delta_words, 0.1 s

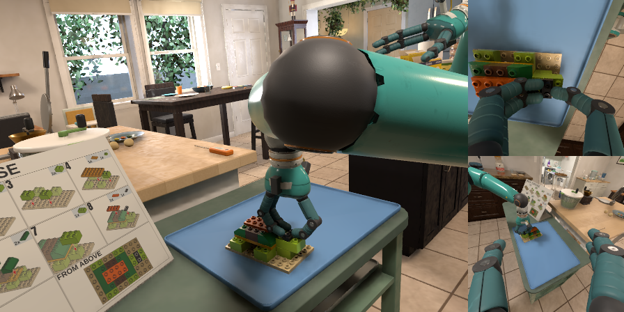R 374 9 761, -91 37 -17, -25 -18 95, 126, tips 0 -75 146, 12 74 147, -12 74 147. L 75 328 571, -1 100 1, 75 2 -66, 10, tips 0 15 129, 12 -11 131, -12 -11 131. Base. Camera 1182, -3 27 96, 99 10 0

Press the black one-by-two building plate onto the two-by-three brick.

R right 0 L down 2 near 1 tipaway 0 close 3t500499500i500502499m500502499 B500500500
